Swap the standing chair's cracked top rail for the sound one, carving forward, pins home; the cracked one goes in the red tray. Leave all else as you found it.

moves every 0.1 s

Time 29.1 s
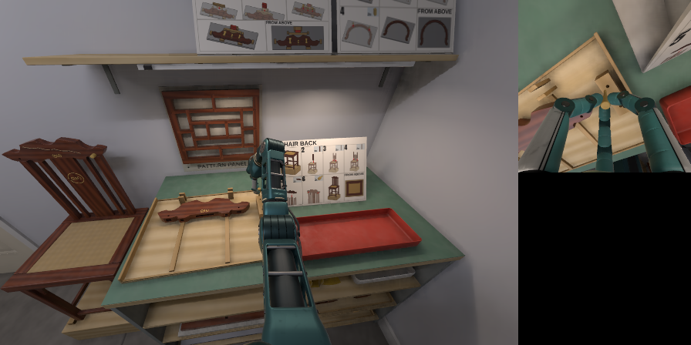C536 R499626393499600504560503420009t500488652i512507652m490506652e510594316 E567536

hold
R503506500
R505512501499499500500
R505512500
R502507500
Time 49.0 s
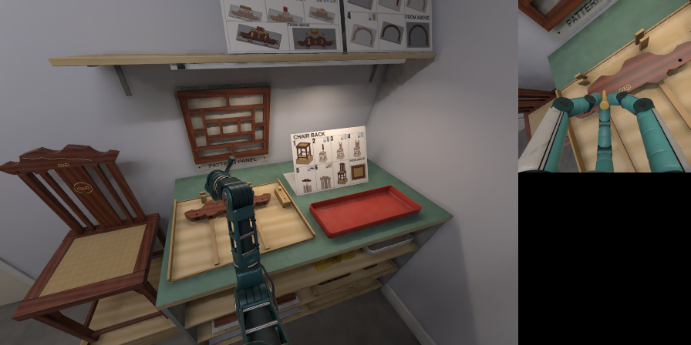C536 R463613375480578559564556447009t500487652i511506652m489506652e496630292 E567536

hold
hold
hold
hold
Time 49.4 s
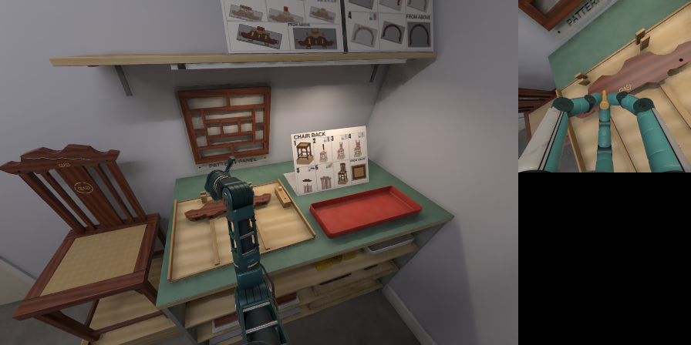C536 R463613375480578559564556447009t500487652i511506652m489506652e496630292 E567536

hold
hold
R513502504496503500500 B500500500
R527503509492506500500
R542504514489508499500i483489488m519488487
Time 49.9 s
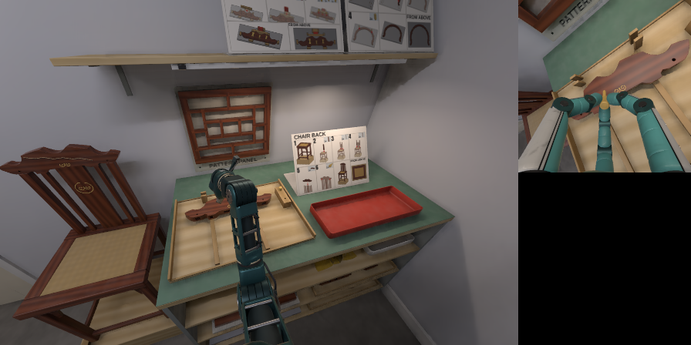C536 R468614377483581555562553442009t500487652i511506652m489506652e498629295 E567536

R550504516487509499500i483489488m519488487
R554504517486511499500i483489488m519488487
R554504517486511500500i483489489m519488487
R554504518486511499500i483489489m519488487
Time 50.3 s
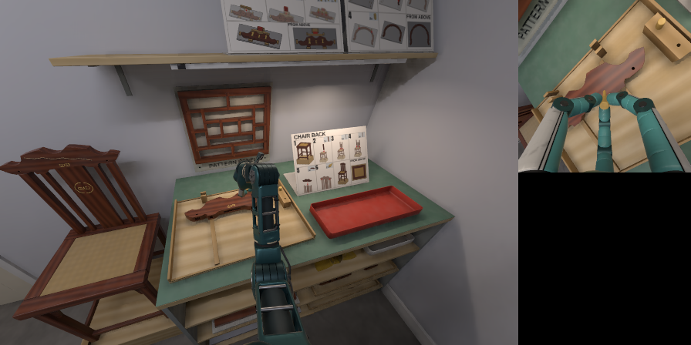C536 R490616383490591540553539425009t500487652i511506652m489506652e507620303 E567536

R554504518486511499500i483489489m519488487
R554504518486511499500i483489489m519488487
R554506517486511499500i483489489m519488487
R553509517486511499500i483489489m519488487
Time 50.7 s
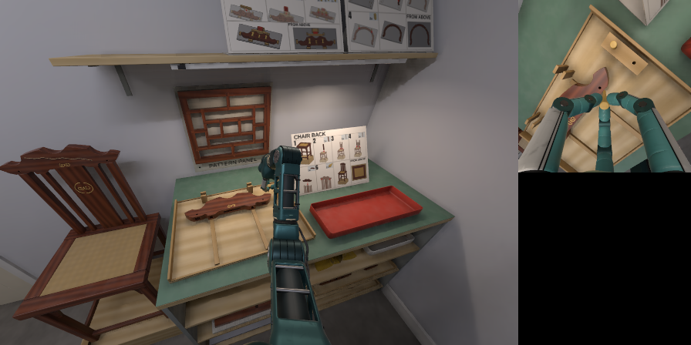C536 R512619390496598521540521411009t500487652i511506652m489506652e517607310 E567536

R549512516486511499500i483489489m519488487
R536515512489509499500i483489489m519488487
R522516508493506499500i483489489m519488487
R510511504497503499500i483489489m519488487
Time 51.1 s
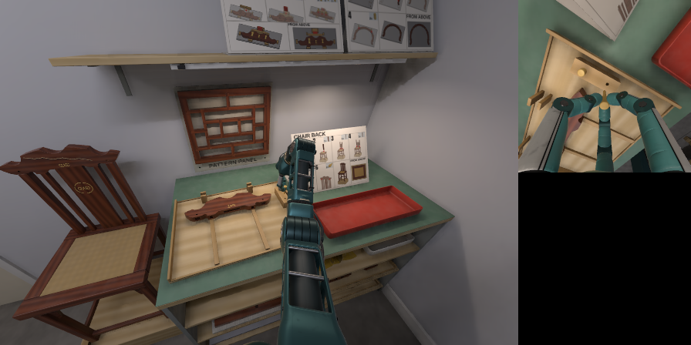C536 R528625394498600505528505404009t500487652i511506652m489506652e524594315 E567536

R503504501i483489489m519488487
Ri483489489m519488487
R499501500500500500500i483489489m519488487
Ri483489489m519488487
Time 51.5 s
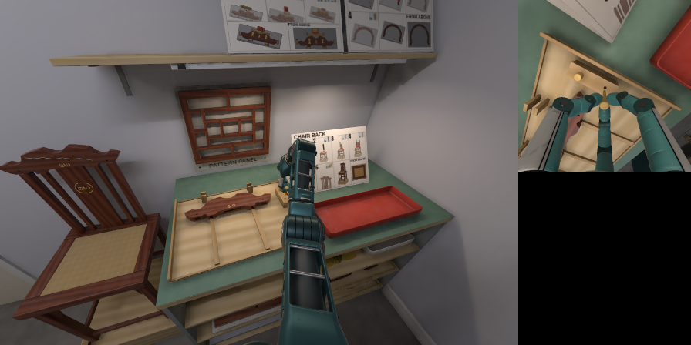C536 R529626395499600504527504404009t500487652i511506652m489506652e524593315 E567536

Ri483489489m519488487
Ri483488489m519488487
Ri483488489m519488487
Ri483488489m519488487
Ri483488489m519488487
Ri483488489m519488487
R501506499i483488489m519488487
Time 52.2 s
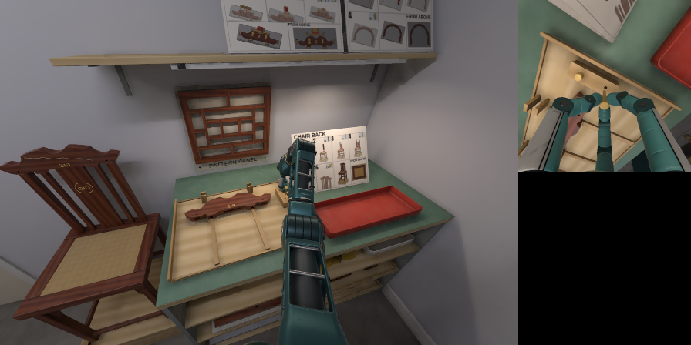C536 R529626395499600504527504404009t500487652i511506652m489506652e524593315 E567536

R502511498i483488489m519488487
R501511499i483488489m519488487
R500507500i483488489m519488487
R499505499i483488489m519488487
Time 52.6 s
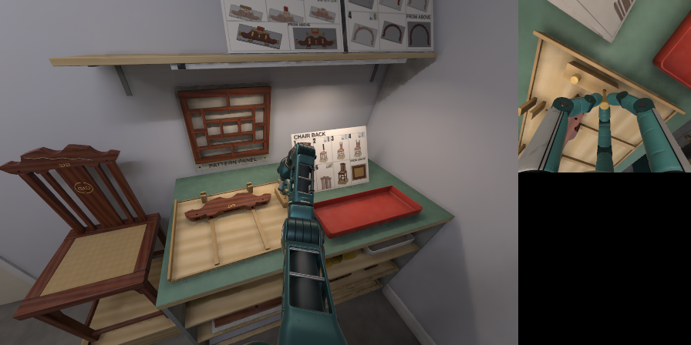C536 R529630395499600504527504404009t500487652i511506652m489506652e524596314 E567536

R498505498i483488489m519488487
R499504499i483488489m519488487
R500504500i483488489m519488487
Ri483488489m519488487
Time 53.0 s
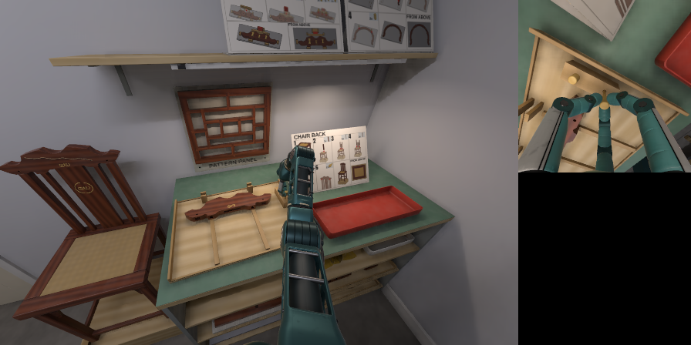C536 R529632394499600504527504404009t500487652i511506652m489506652e524597314 E567536

Ri483488489m519488487
R500500500i483488489m518488487
Ri483488489m518488487
R500501500i483488489m518487487
R500506500i483488489m518488487
R500511499i483488489m518488487
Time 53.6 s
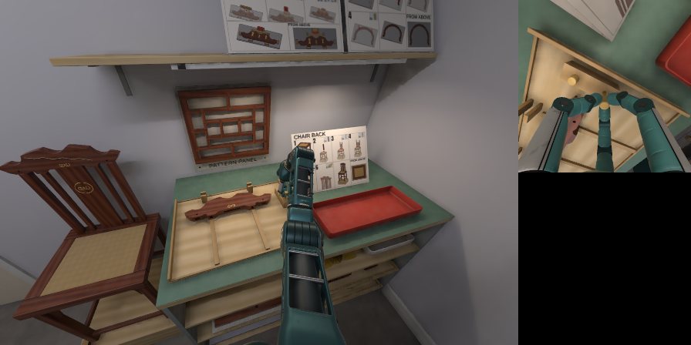C536 R529633394499600504527504404009t500487652i511506652m489506652e524598313 E567536

R500514499i483488489m518488487
R500513500i483488489m518488487
R500508500i483488489m518488487
Ri483488489m518488487
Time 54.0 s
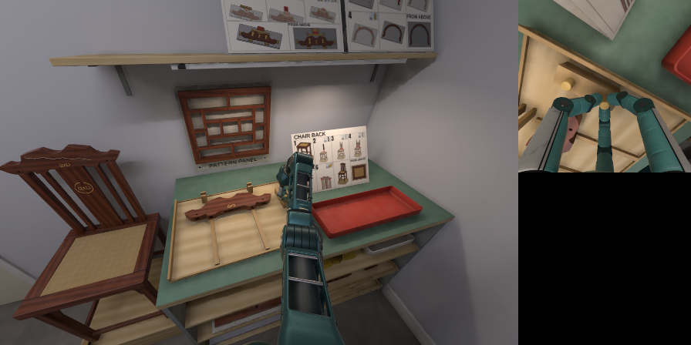C536 R529638394499600504528504404009t500487652i511506652m489506652e524600313 E567536

Ri483488488m518488487
Ri483488488m518488487
Rt500511494i487491492m514490491
Rt500504498i495497497m505497497
Rt500499500i501500500m499500500
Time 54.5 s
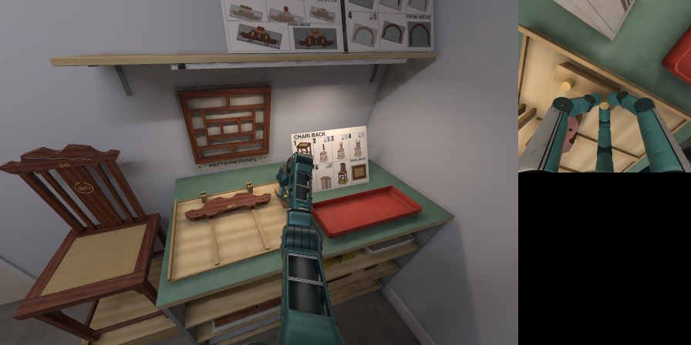C536 R529638394499600504527504404010t500486652i512507652m489507652e524600313 E567536

Rt500499500
Rt500498500i501501500m499501500
Rt500498500i502501500m498501500
Rt500497500i503502500m497502500
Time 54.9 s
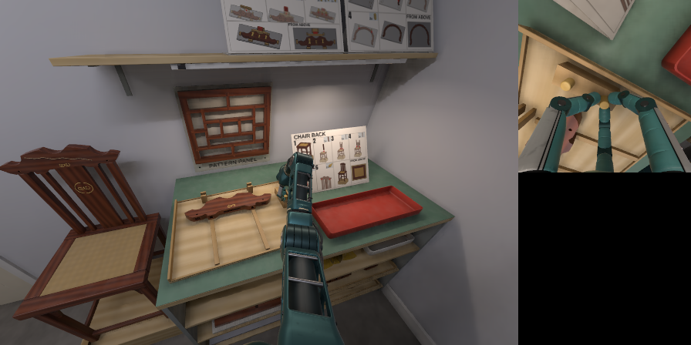C536 R529638394499600504527504404015t500483652i514508652m487507652e524600313 E567536

Ri502501500
Rt500499500
R500500500t500501500m499500500
R500499500t500499500i502501500m497502500
R500488500t500492500i508504500m492505500
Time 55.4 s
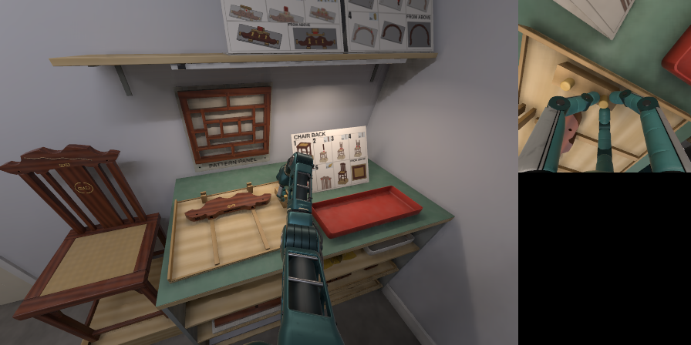C536 R529638394499600504527504404021t500482652i516509652m484509652e524600313 E567536

R497477499502499500500t500486500i513507500m487507500
R484471495507496501500t500482500i516509500m485509500
R468474490511492501500t500482500i516509500m484509500
R456478486514490502500t500482500i516509500m484509500
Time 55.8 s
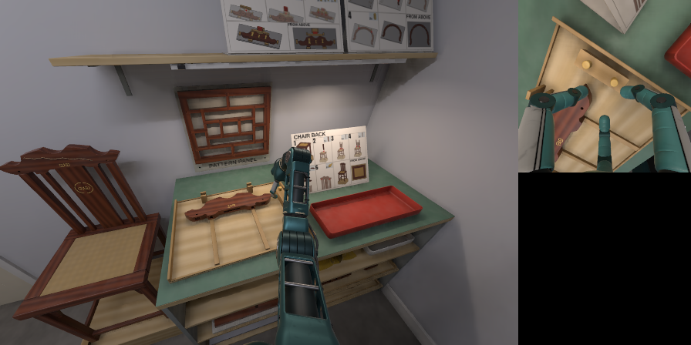C536 R520627392497599515534515407062t500460652i534519652m467519652e521604311 E567536

R451483485515490502500t500482500i516509500m484510500
R448487485515490502500t500482500i516510500m483510500
R447488485515490502500t500485500i515508500m485508500
R447489485515490502500
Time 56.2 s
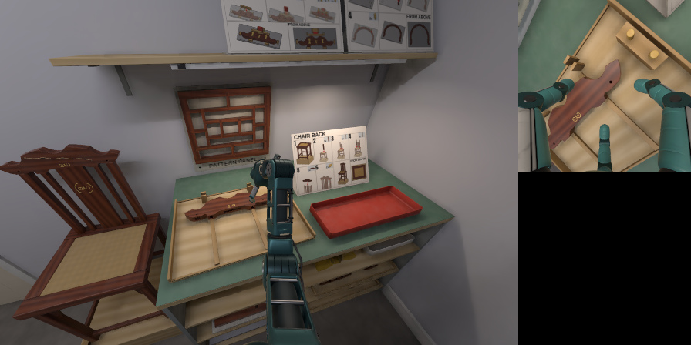C536 R499620386491593536546536419105t500439652i552530653m447530653e513618304 E567536

R448490485514491502500
R448491485514491502500
R448491485514490502500
R448491485515490501500
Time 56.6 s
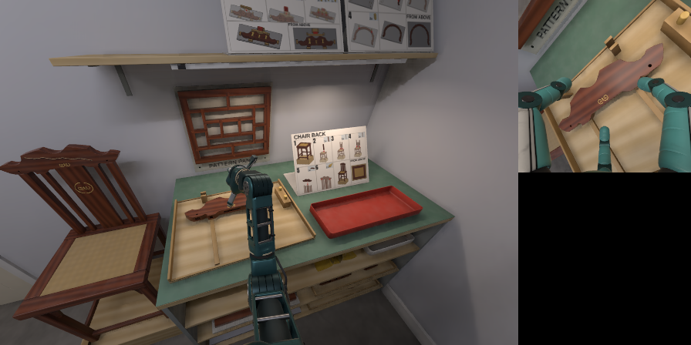C536 R479617381484585551554551433111t500436652i555532652m445532652e503627297 E567536

R449490486515490501500
R450490486514491502500
R453491486514491502500
R462492489512493502500
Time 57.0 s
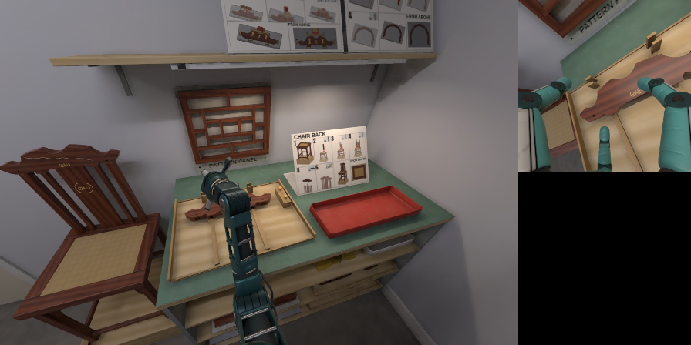C536 R456612375474570566561565455111t500436652i555532652m445532652e495633289 E567536

R472493492508494501500
R485496496504497501500
hold
hold
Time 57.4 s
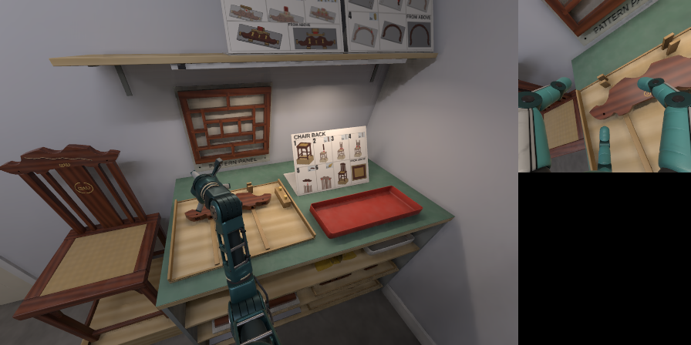C536 R451610374471566569562568461111t500436652i555532652m445532652e492634287 E567536

hold
hold
hold
B496500498
B489500493
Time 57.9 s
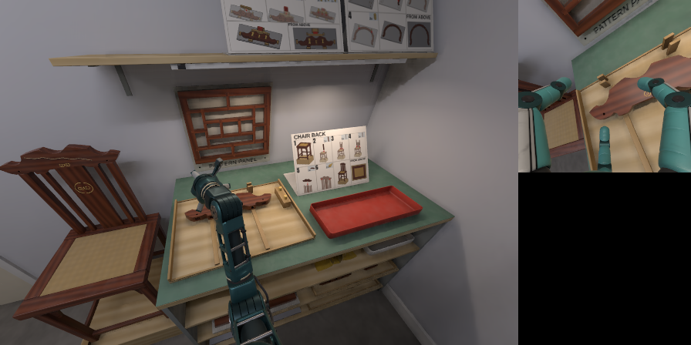C536 R451610374471566569562568461111t500436652i555532652m445532652e492634287 E567536

B480500488
B472500483
B464501479
B457501474
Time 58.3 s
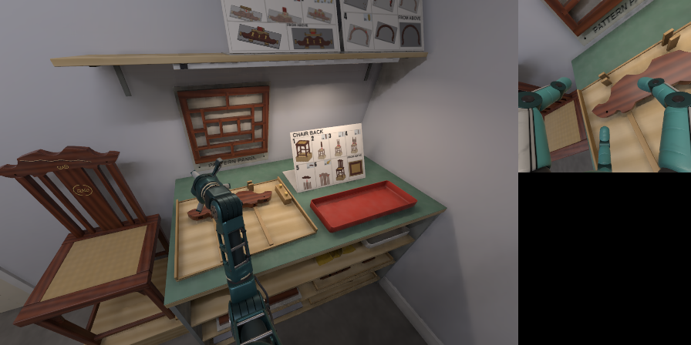C536 R451610374471566569562568461111t500436652i555532652m445532652e492634287 E567536

R500500500 B450501471
B444501468
B439502463
B435502459
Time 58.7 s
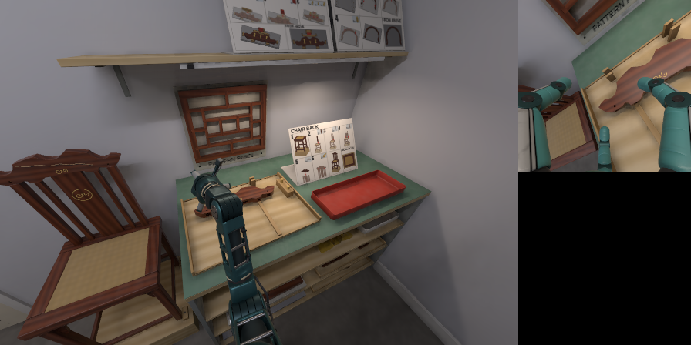C536 R451610374471566569562568461111t500436652i555532652m445532652e492634287 E567536

R500500500 B431503457
B428503456
R500500500 B426503456
B425503456
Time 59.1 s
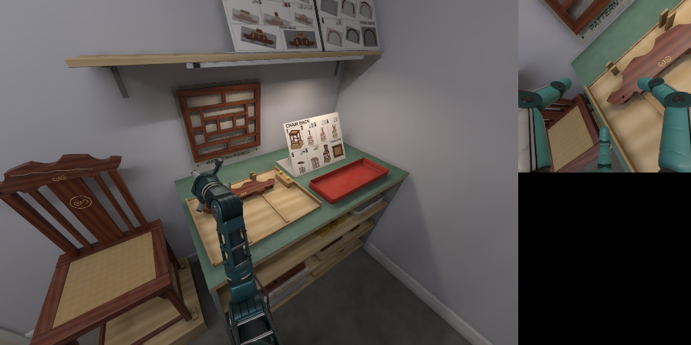C536 R451610374471566569562568461111t500436652i555532652m445532652e492634287 E567536

B425503455
B426503455
B428503457
B431503458
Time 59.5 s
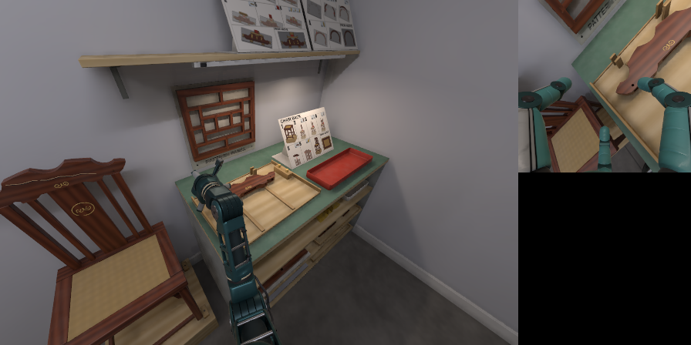C536 R451610374471566569562568461111t500436652i555532652m445532652e493634287 E567536

B436503461
B440502465
B445502469
B451502471
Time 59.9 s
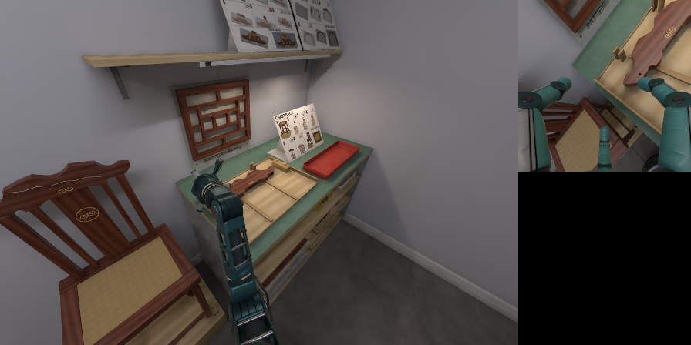C536 R451610374471566569562568461111t500436652i555532652m445532652e493634287 E567536

B459502474
B466501481
R501500501 B474501487
R500500500 B482501491
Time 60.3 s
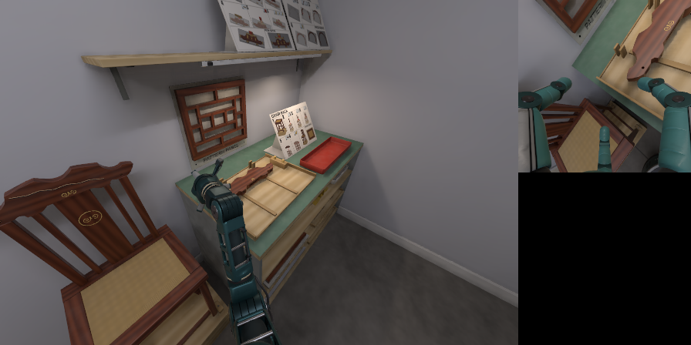C536 R451610374471566569562568461111t500436652i555532652m445532652e493634287 E567536

B490501494
hold
hold
hold
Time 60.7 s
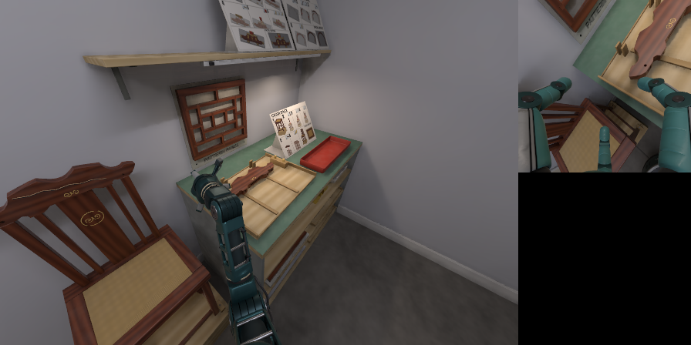C536 R451610374471566569562568461111t500436652i555532652m445532652e493634287 E567536

hold
hold
hold
hold
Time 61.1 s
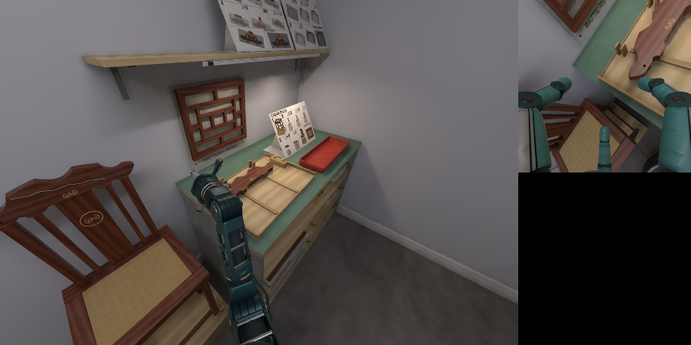C536 R451610374471566569562568461111t500436652i555532652m445532652e493634287 E567536

R488496496504498500500 B500500500
R473492492508495501500
R460488487512492501500
R453485484515490502500
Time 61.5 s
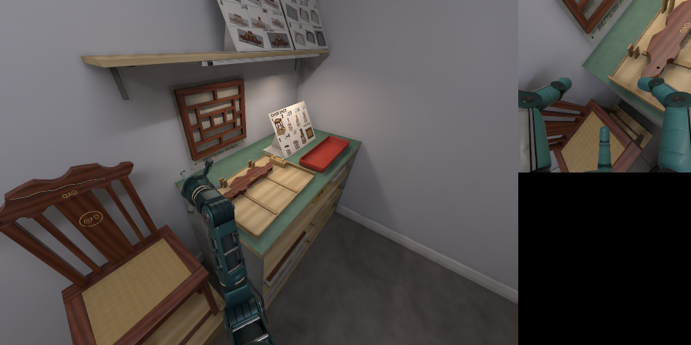C536 R441607371466559573563572471111t500436652i555532652m445532652e489635284 E567536

R450484483516490502500
R449484482516490502500
R449484482516490502500
R449483482517489502500
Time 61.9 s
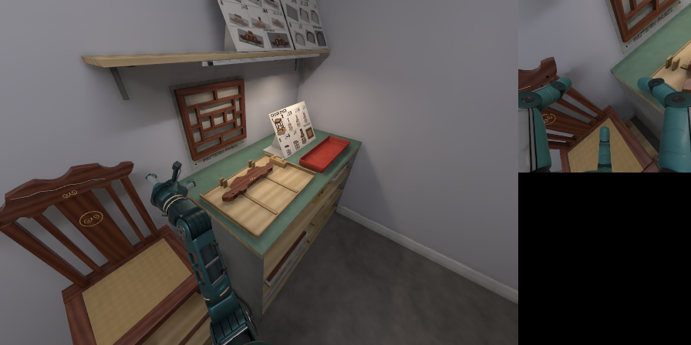C536 R420600364454541579564577498111t500436652i555532652m445532652e482637279 E567536

R450483483517489502500
R450484483516489502500
R449484484516489502500
R448483485516490502500
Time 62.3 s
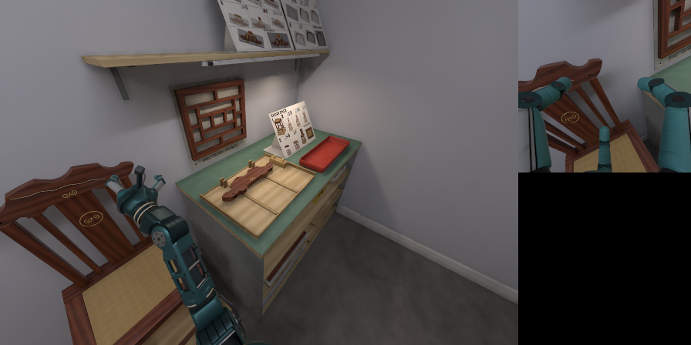C536 R398593357441521578560576525111t500436652i555532652m445532652e476635277 E567536

R449484488516490502500
R451486492516490502500
R460490499513492501500
R471493503509494501500
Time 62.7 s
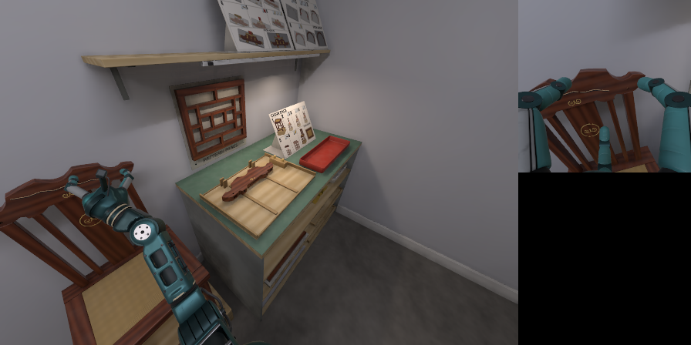C536 R378587354431504572554569548111t500436652i555532652m445532652e468628279 E567536

R485496503505496501500
hold
hold
hold
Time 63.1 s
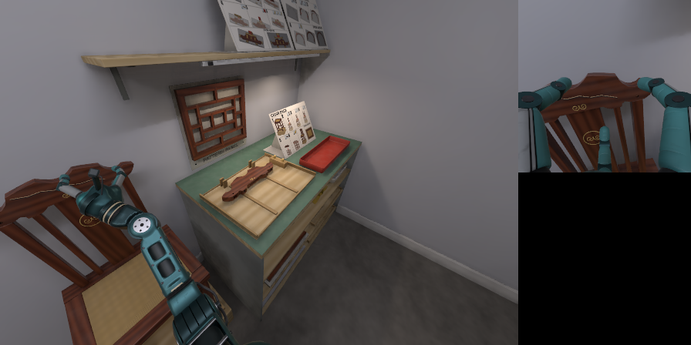C536 R374586354429500570552568553111t500436652i555532652m445532652e466626280 E567536

hold
hold
hold
R492503507501500499500
R483505514
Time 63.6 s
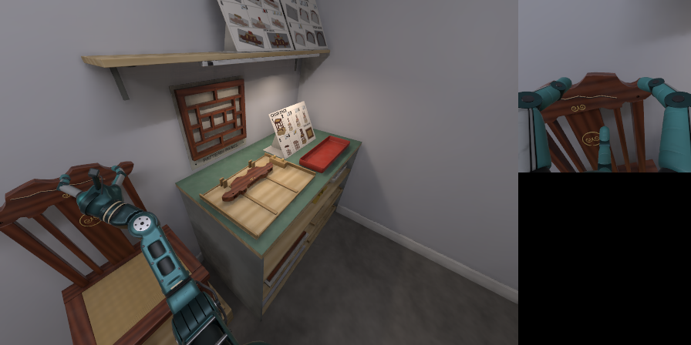C536 R372587356429500570552567553111t500436652i555532652m445532652e465625281 E567536

R478505519
R479505518
R482502516
R485500513
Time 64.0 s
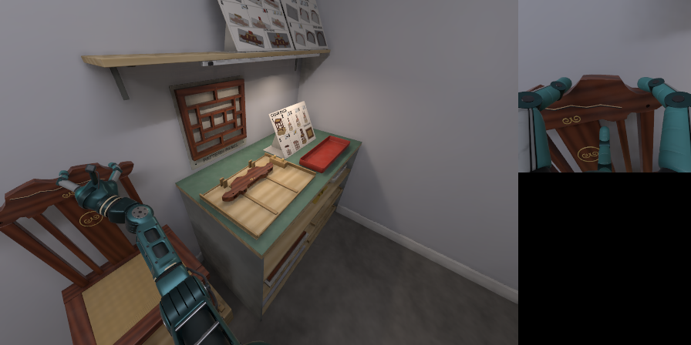C536 R364588363429500570552567553111t500436652i555532652m445532652e460615286 E567536

R487499511
R488500510
R492500506
hold
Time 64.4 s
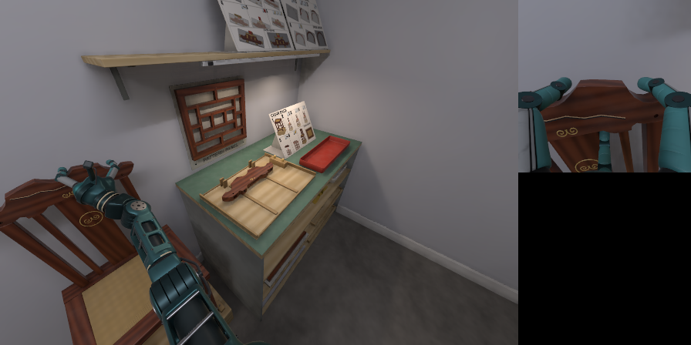C536 R360588367429500570552567553111t500436652i555532652m445532652e457606289 E567536

hold
Rt500507500i497498500m503498500
Rt500509500i495497500m505497500
Rt500506500
Rt500497500i495497500m505497500
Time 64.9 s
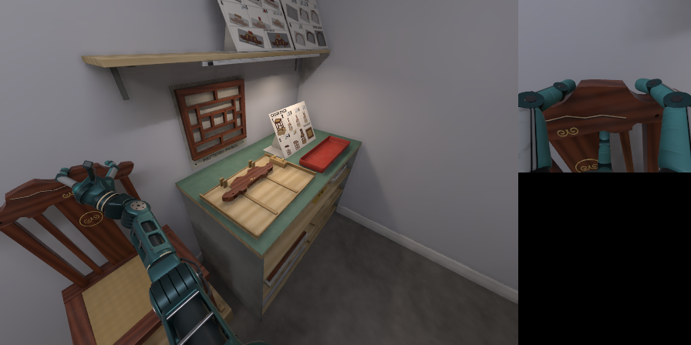C536 R360588367429500570552567553100t500443652i551530652m449530652e456606289 E567536

Rt500495500i495497500m505497500
Rt500496500m505497500
Ri495497500m505497500
Ri496497500m500500501
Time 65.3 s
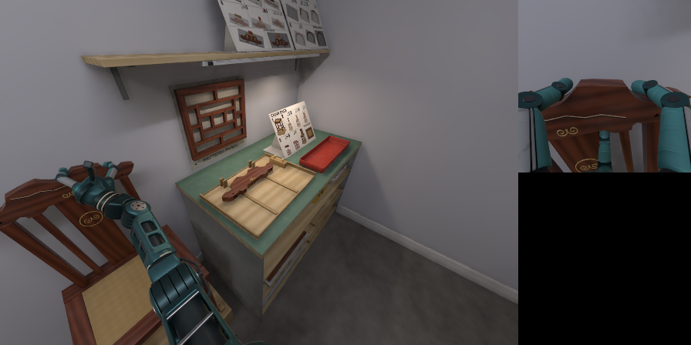C536 R360588367429500570552567553096t500438652i546527652m453527652e456606289 E567536

Ri496497500m499500500
Ri496497500
Rt500507500m505497500
Rt500516500i485492498m516491498
Rt500525498i474485493m529483494
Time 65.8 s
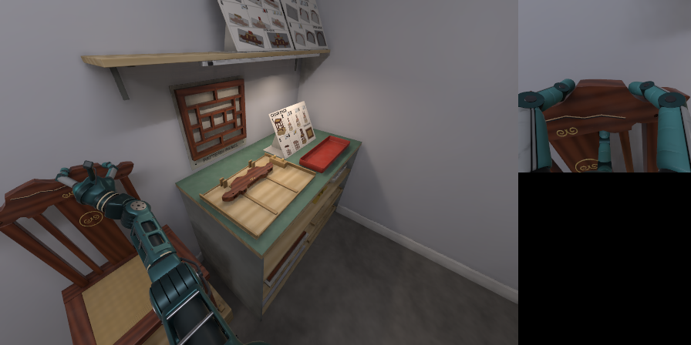C536 R360588367429500570552567553090t500443653i543525653m453527653e456606289 E567536

Rt500529495i465480488m536479489
hold
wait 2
R501497500500500500500
R501494500499500501500
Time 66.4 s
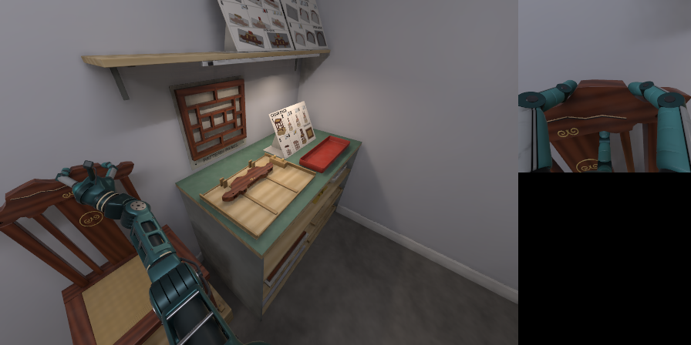C536 R360588367429500570552568553087t500445652i542524652m455526652e456606289 E567536

R500490500
R500486500500500501500
R501484500t500525496i465481487m536480489
R502485499i466481488m536481490
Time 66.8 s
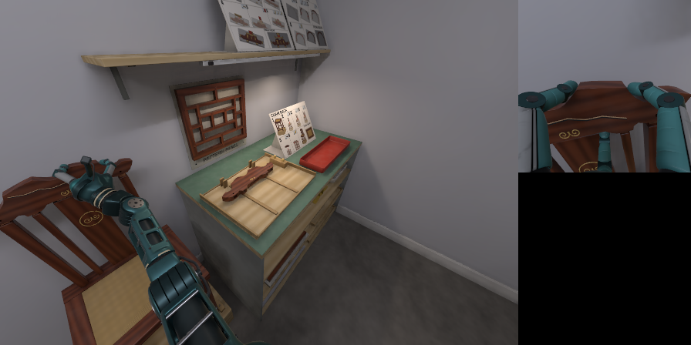C536 R360585367429500570552568552087t500446652i541524652m454527652e456605289 E567536

R502488499i466482488m536481490
R501493499499500501500i466482488m536481490
Ri466482488m537481490
Ri466482488m537481489
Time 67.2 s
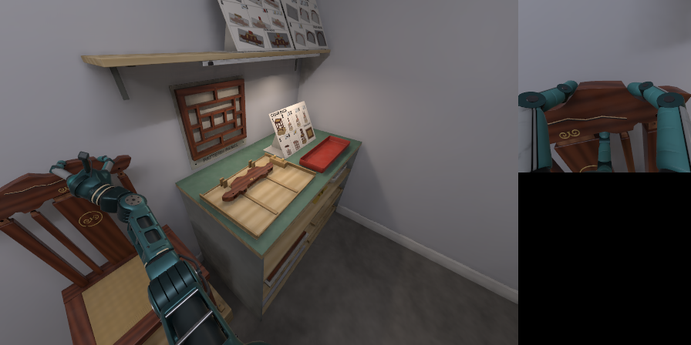C536 R360582367429500570552568552087t500446652i541524652m454527652e456605289 E567536

Ri466483488m537481489
R501498499499500502500i466483488m537482489
Ri465483488m537482489
Ri465483488m537482489
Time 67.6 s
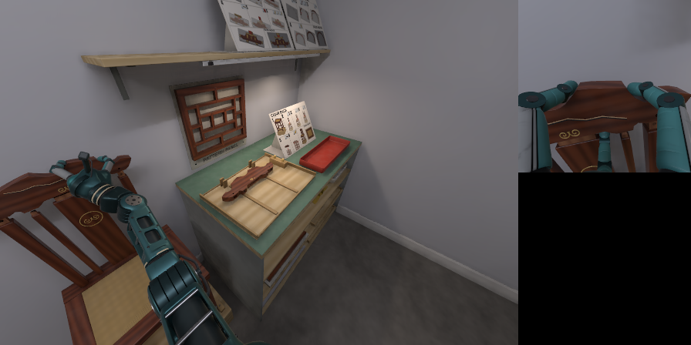C536 R360582367429500570551569552087t500446652i541524652m454527652e456605289 E567536

Ri465483488m537482489
Ri465484488m537482489
Ri465484488m537482489
Ri465484488m538483489
Ri465484488m538483489
R502498499i465484488m538483489
Ri465485488m538483489
R501498499i464485488m538483489
Ri464485488m538483489
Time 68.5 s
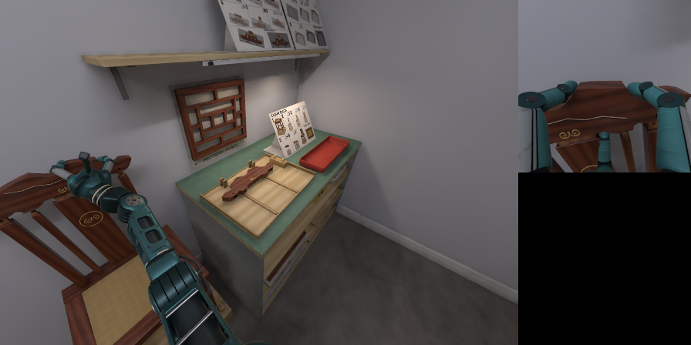C536 R360582367429500570551569552087t500446652i541524652m454527652e456605289 E567536

Ri464485488m538484489
R501493499i464485488m538484489
R501486499498500501500i464485488m538484489
R505481497496500501500i464485487m538484489
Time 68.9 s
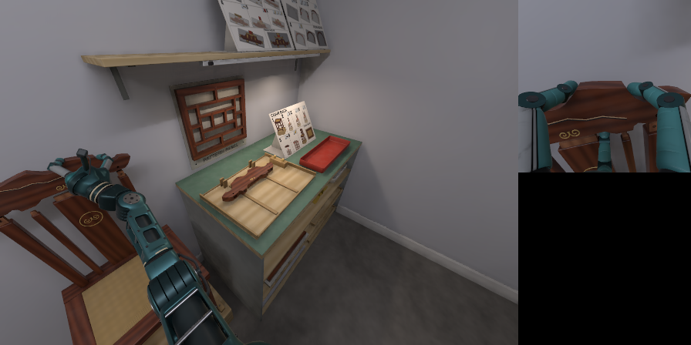C536 R360579367429501570551569551087t500446652i541524652m454527652e456604289 E567536

R512483494495501500500t500524496i464485487m538484489
R525490493494502499500i464486487m538484489
R539497494493503498500i464486488m538484489
R548503496491503497500i464486488m538484489
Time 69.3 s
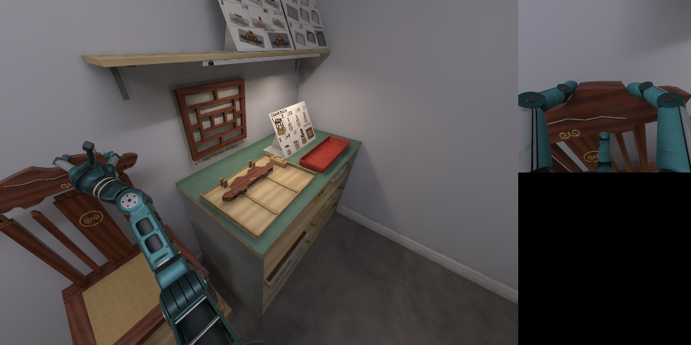C536 R372576364431509572555571544086t500446652i541523652m453527652e460612288 E567536

R553507498490503496500i464486488m539484489
R554509499489504496500i464486488m539484489
R553511500489504496500i464486488m539484489
R552512500490504496500i464486488m539484489
